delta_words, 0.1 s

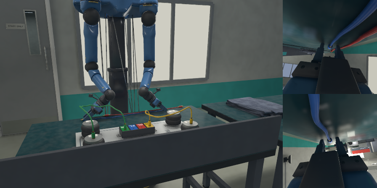R -382 480 1272, -72 65 -24, 32 0 -95, 38. L 170 480 1456, 71 66 24, -32 0 95, 38. Base. Camera 499, 0 24 97, 100 1 0

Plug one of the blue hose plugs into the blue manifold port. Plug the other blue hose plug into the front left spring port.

R near 1 tipaway 0 close 38 L right 0 tipaway 0 close 38 B500500500
